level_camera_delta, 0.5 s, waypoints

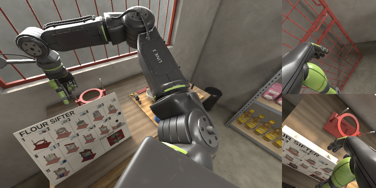R -306 311 307, 27 88 -39, -49 47 73, 89, tips 15 -6 124, 24 96 126, 6 100 125, -10 40 66, -21 39 60. L -481 227 -188, -1 100 1, 93 1 -37, 96, tips 15 12 123, 21 -106 124, 4 -106 125, -13 -107 122, -28 -104 102. Base. Head -58 42. Camera 642, 0 67 74, 100 0 0

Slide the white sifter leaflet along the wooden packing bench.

R500523500500500500455t500524500i500477500m500476500r500500501l500500501 L500500500 B500500500 E501500
